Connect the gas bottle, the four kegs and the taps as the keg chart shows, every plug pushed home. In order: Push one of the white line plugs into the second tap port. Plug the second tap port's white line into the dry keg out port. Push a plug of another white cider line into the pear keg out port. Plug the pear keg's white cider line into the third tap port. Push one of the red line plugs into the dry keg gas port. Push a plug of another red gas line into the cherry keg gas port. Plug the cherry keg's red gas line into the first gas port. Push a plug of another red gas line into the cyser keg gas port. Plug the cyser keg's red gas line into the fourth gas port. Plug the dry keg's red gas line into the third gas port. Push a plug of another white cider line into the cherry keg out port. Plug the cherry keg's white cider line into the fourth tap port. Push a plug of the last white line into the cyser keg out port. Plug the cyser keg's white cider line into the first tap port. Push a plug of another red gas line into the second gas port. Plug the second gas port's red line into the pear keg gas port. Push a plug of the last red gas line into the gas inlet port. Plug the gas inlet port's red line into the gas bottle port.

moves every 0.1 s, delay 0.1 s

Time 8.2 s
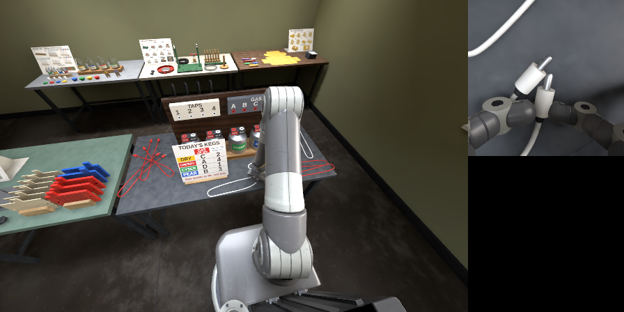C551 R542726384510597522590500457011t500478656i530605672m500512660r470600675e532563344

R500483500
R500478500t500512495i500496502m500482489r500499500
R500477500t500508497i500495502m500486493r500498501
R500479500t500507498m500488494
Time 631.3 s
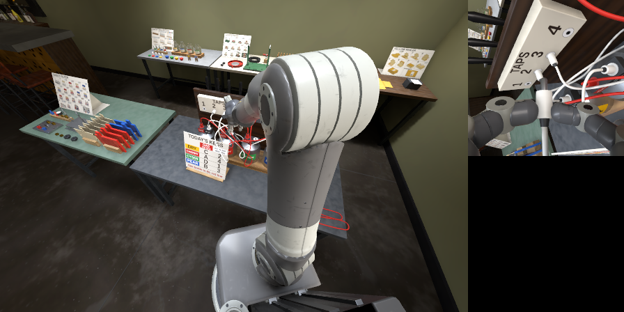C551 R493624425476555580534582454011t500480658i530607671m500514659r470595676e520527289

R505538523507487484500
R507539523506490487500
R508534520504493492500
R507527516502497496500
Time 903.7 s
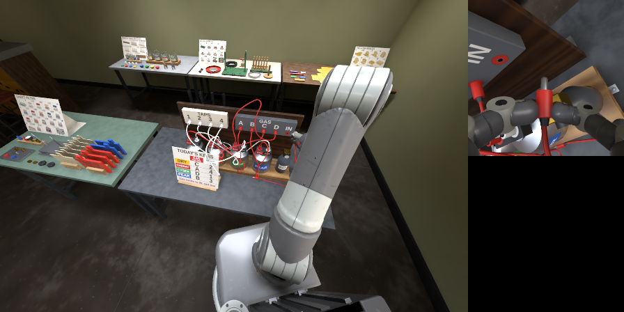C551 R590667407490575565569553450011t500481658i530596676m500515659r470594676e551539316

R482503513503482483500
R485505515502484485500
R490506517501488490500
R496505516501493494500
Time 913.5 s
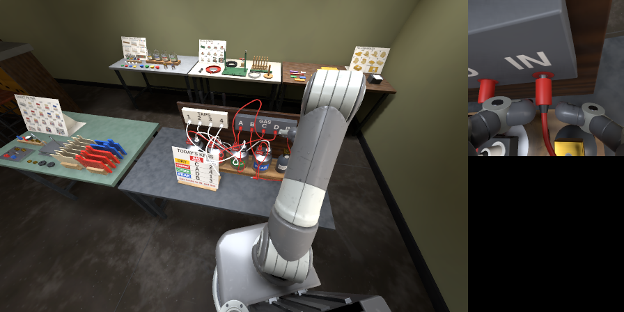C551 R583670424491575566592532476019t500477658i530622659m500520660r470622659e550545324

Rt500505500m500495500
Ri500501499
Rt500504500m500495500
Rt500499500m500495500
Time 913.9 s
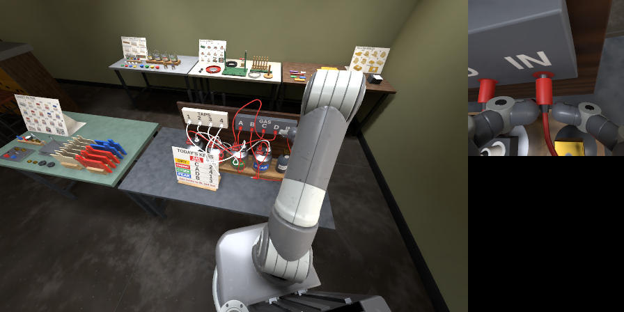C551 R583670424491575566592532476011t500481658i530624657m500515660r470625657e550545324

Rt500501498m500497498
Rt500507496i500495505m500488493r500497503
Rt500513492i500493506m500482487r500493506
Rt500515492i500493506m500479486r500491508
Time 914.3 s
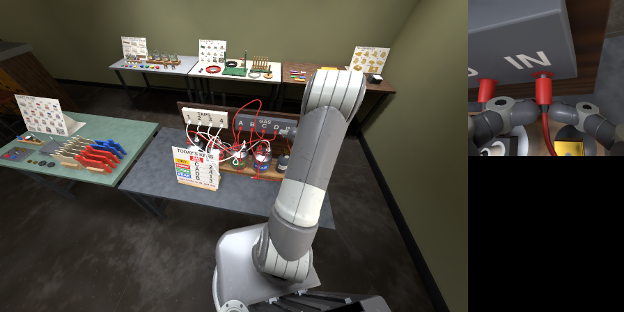C551 R583670424491575566592532476010t500480658i530623659m500514660r470623658e550545324

R500500502t500516491i500492506m500477485r500492506
R501501505i500492506r500492506
R501501508i500492506r500493505
R502501510i500492505r500497502
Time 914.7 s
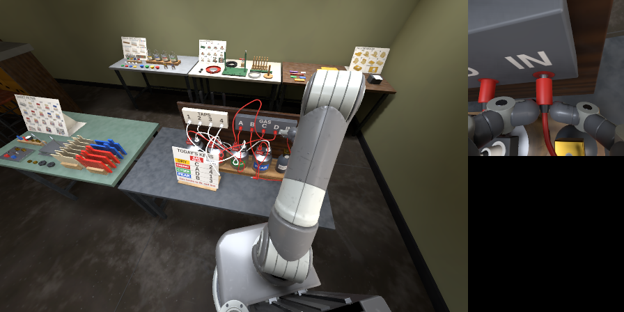C551 R583670424491575566592532477010t500481658i530613666m500514660r470610669e550546326

R502502511i500492505
R502502512i500492505
R502502512i500492504
R502502512
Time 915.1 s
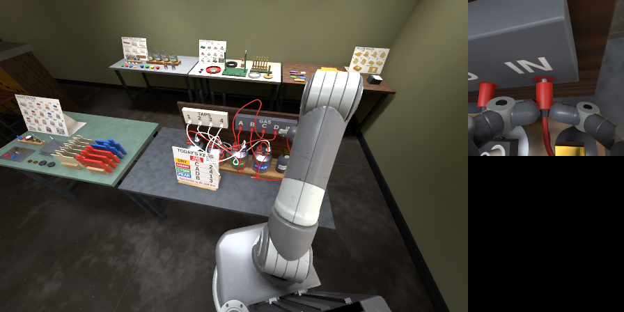C551 R583670426491575566592532477011t500481658i530605671m500514660r470605672e550546327

R502502511
Ri500495502
R501502503
R500502497
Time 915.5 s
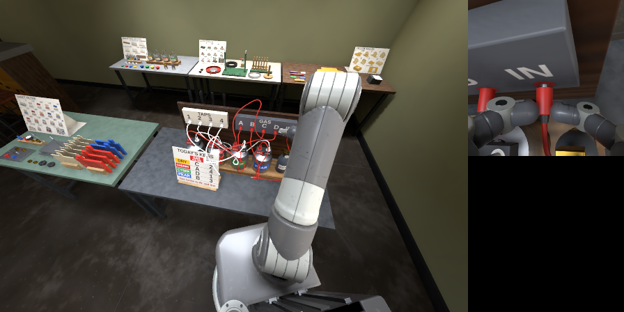C551 R584670427491575566592532477011t500481658i530598675m500514660r470605672e550547327

R500502497
R499502497
hold
hold
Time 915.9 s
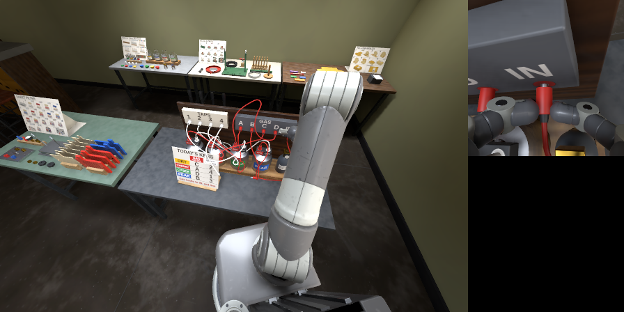C551 R583670426491574566592532477010t500481658i530595676m500514660r470605672e550546326

R500500500500500500500
hold
hold
hold
Rt500510495m500485492r500502499
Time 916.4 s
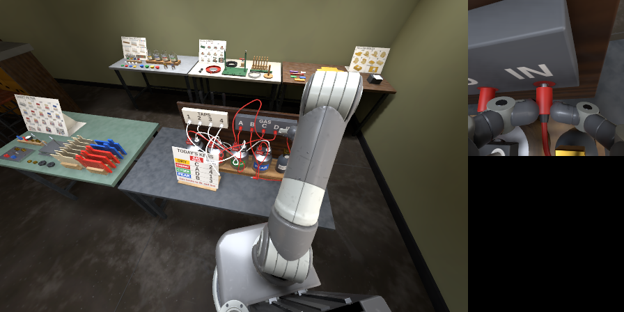C551 R583670426491574566592532477010t500481658i530595676m500514660r470605672e550546326

Rt500502499m500497499r500501500
Rt500499500m500501500
Rt500497500m500503500
Rt500496500m500504500
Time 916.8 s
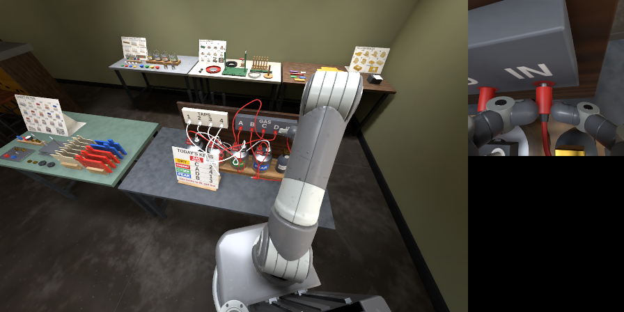C551 R583670426491574566592532477013t500480658i530595676m500515660r470605672e550546326

Rt500496500
Ri500502499m500503500r500502499
Rt500500499i500512494r500509494
R500500499i500520489r500508495
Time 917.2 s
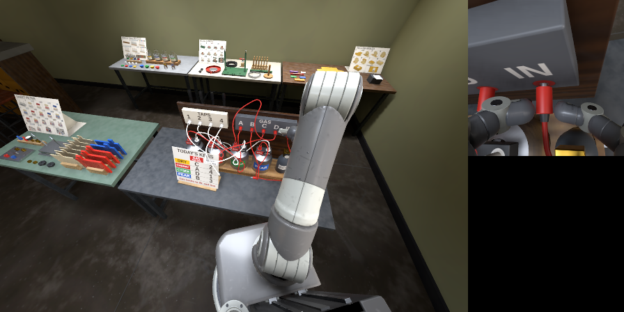C551 R583670426491574566592532477020t500476658i530596676m500519660r470606672e550546326

R499502495i500520488r500513491
R498503493t500501500i500516489r500511491
R498502494i500511491r500511491
R499501496i500507494r500505496
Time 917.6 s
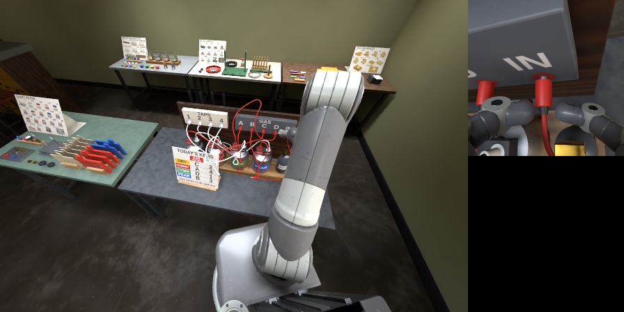C551 R583671424491574566592532477020t500477658i530619662m500520660r470618663e550546325

Rr500505496
Ri500505496r500503497
Rt500502500i500504496m500497500r500503497
Rt500505500i500503497m500495500
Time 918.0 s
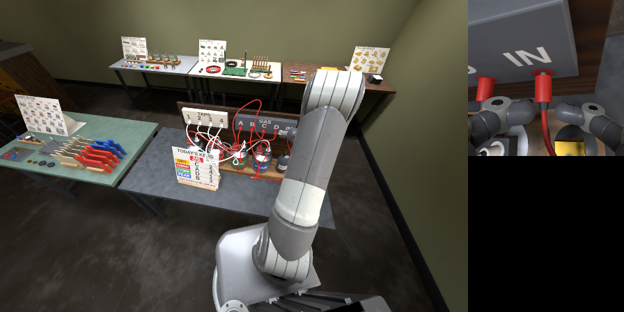C551 R583671424491574566592532477019t500477658i530623659m500520660r470622660e550546325

Rm500495500
Rt500504500m500495500
Rt500499500m500495500
R500500500m500495500
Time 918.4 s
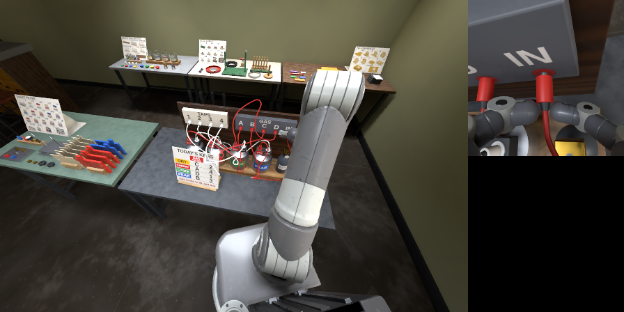C551 R583671424491574566592532477009t500481658i530624657m500514660r470621660e550546325

Rt500501499m500498499
Rt500506497i500495504m500491494r500500499
Rt500508496i500493506m500489493r500495504
R500500502i500493506m500490493r500492506
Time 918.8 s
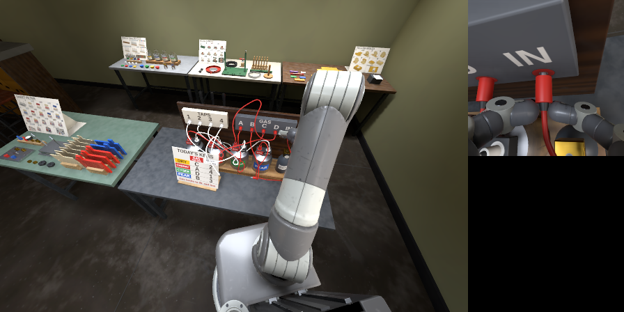C551 R583671424491574566592532477009t500480658i530622659m500512660r470619662e550546325

R501500505t500508496i500492506m500488493r500493505
R502499508t500509496i500492506m500487493r500496503
R503498510t500510496i500492506m500486492r500499500
R503498512t500511495i500492505m500484490r500501499
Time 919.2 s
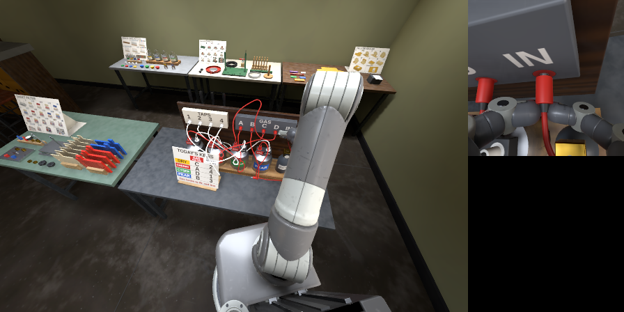C551 R583671425491575566592532477004t500483656i530613666m500510659r470607671e550546326

R504498514t500512494i500492505m500481489
R504498515t500513493i500492505m500479487r500503498
R504497514i500492505
R505497514i500493504
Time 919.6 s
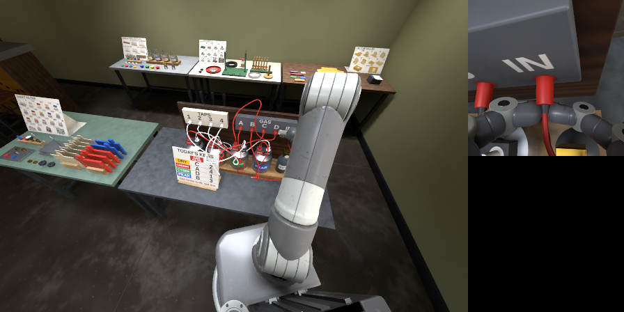C551 R583672427491575566592532477004t500484656i530603673m500510658r470604673e551547328

Ri500496502
R504496509
R503495502t500513494i500498500r500503498
R503495500
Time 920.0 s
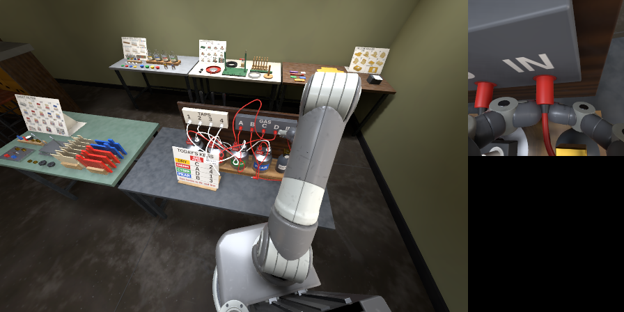C551 R583672426491574566592532477003t500484656i530598675m500510659r470605672e550547327

Rt500514493i500497501m500478486
hold
hold
hold
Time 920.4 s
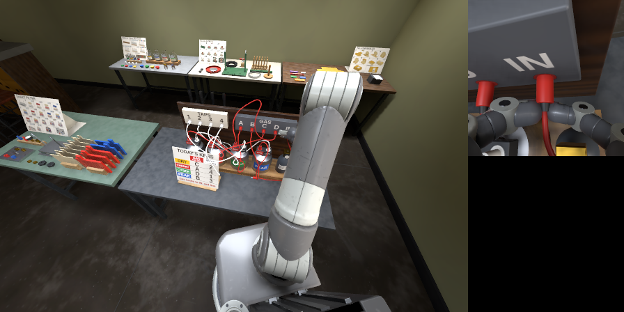C551 R583671425491575566592532477003t500484657i530595676m500510660r470605672e550546326

R501498501i500501500m500479486r500505497
R500499499t500505497i500511494m500490493r500510493
R500499498t500494500i500523486m500506499r500516488
Rt500488502i500522486m500515500r500512491
R500499497t500487502i500516489m500516500r500508494
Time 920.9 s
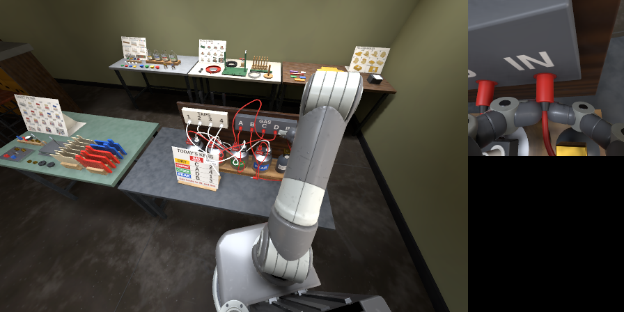C551 R582672425491574566592532477004t500484657i530605671m500510659r470613667e550546326

R500499497t500491501i500511491m500512501r500507494
R501497497t500497500m500504501
R502492496t500500499
R502487491i500502499
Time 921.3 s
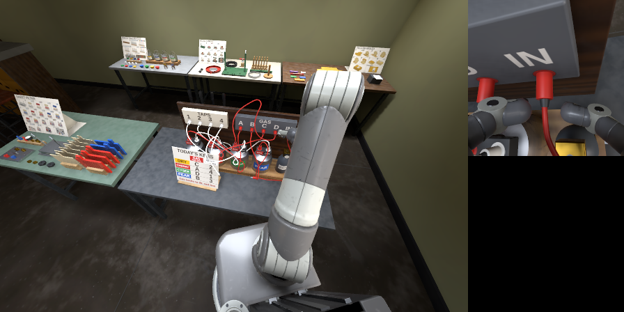C551 R583671424491574566592532477030t500473658i530623658m500525660r470623659e550545325

R502482485
R503475478500499500500
R504469472
R504466465499499499500
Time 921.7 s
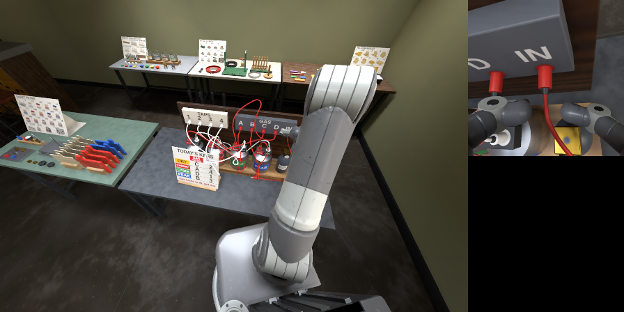C551 R584661416491574566592532477029t500473658i530625657m500525660r470625657e548537313

R502468462498497498500
R498479465494492495500
R496493470489487491500
R495501472486484489500
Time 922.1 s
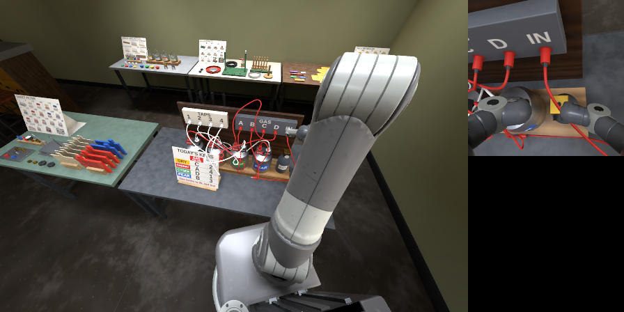C551 R584650400491578562595525483029t500473658i530625657m500525660r470625657e543530300

R495505470485482488500
R495509466484479486500
R495513464483477485500
R496518464483476485500
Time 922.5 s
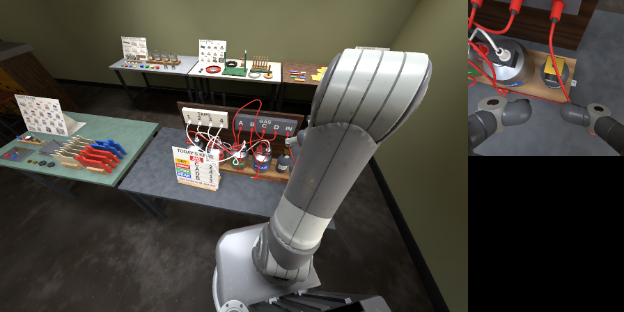C551 R582653386493591541600504508029t500473658i530625657m500525660r470625657e539528296

R497522465483475485500
R499525465483474486500
R500529466483474486500
R502533467483474487500
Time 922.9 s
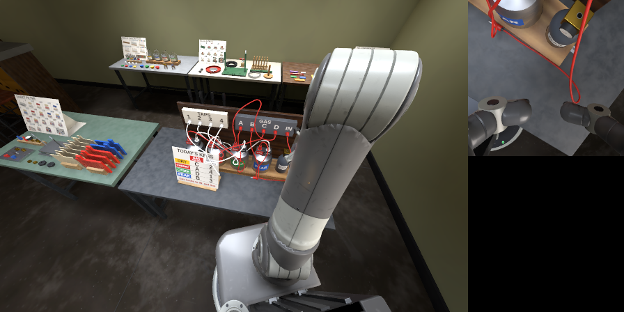C551 R581661371501598520591491541029t500473658i530625657m500525660r470625657e537528297

R503536468483474488500
R505539469483474488500
R506541470483474489500
R508543472483473490500
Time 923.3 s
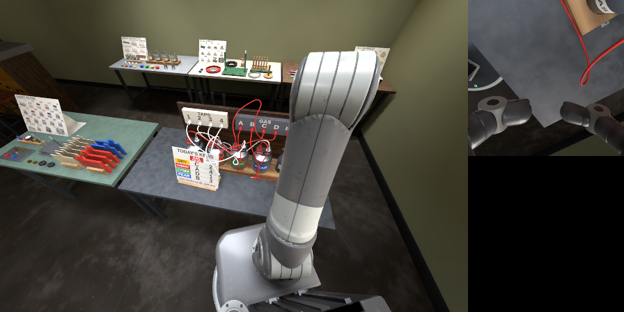C551 R583679355518598496562492578029t500473658i530625657m500525660r470625657e533534311

R509546473483473490500
R510548476483473491500
R511549479483473492500
R511546486485475493500
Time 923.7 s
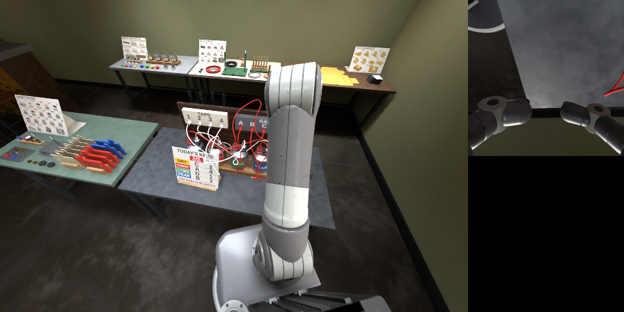C551 R587699343535592482525510596029t500473658i530625657m500525660r470625657e525550333

R511541492488479494500
R509532498492485496500
R506522503495491498500
R503511503498496499500
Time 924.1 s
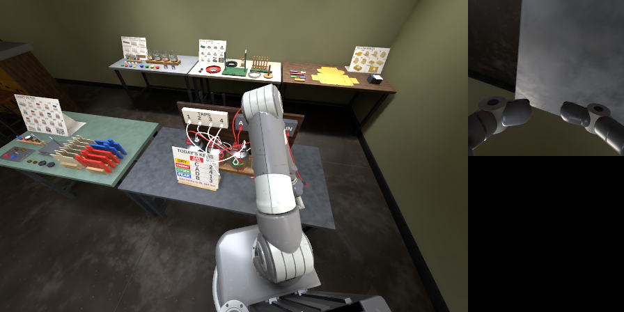C551 R592715340546586478499525597029t500473658i530625657m500525660r470625657e518568346

hold
hold
hold
R504501511
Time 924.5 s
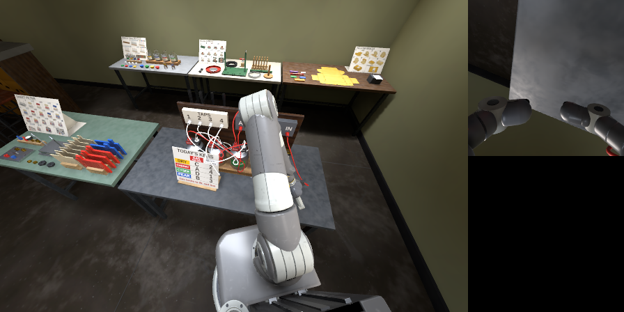C551 R592716341547585478497526597029t500473658i530625657m500525660r470625657e517569347

R509502523
R514503527e521503505
R518503527
R521503525
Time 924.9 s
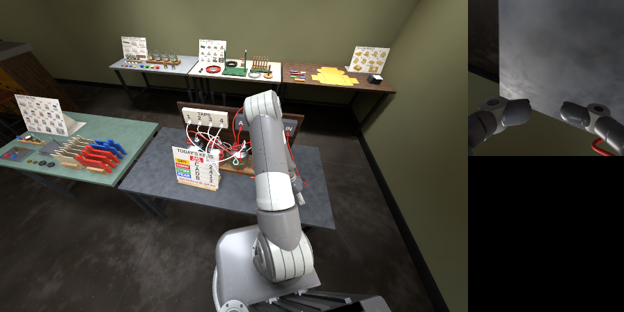C551 R597718350547585478498526596029t500473658i530625657m500525660r470625657e524571349

R523505521
R521508514
R518511508
R511513503
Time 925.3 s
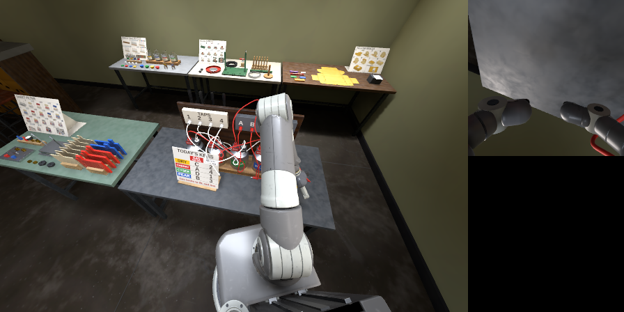C551 R606721358547585478498526596029t500473658i530625657m500525660r470625657e533575352

R504515499
R500513496
R497510492
R494508485
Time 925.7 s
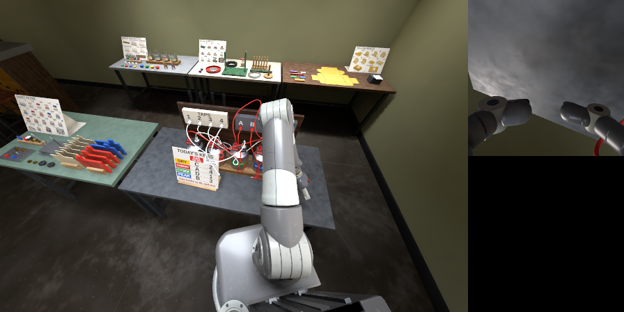C551 R609726358547585478497526596029t500473658i530625657m500525660r470625657e533580354

R491506480
R485505477
R478505477
R473504479
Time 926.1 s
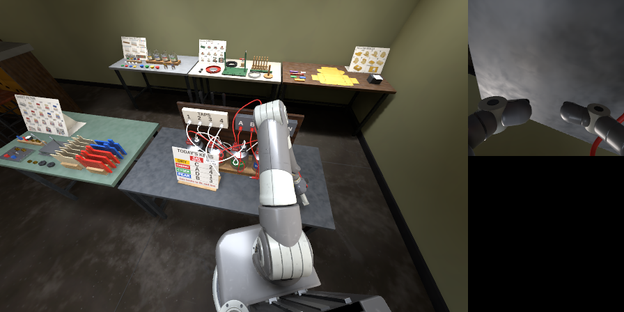C551 R604729350547586479497526597029t500473658i530625657m500525660r470625657e528582355

R470503482
R468502484
R466501484
R465501486
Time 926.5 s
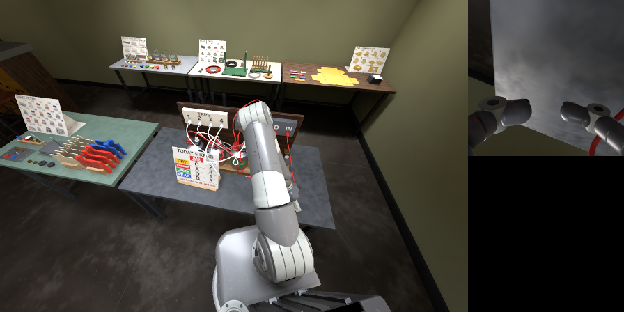C551 R589730341547585479497525597029t500473658i530625657m500525660r470625657e511582353

R466501487
R467501487
R469501488i500499500
R473501490
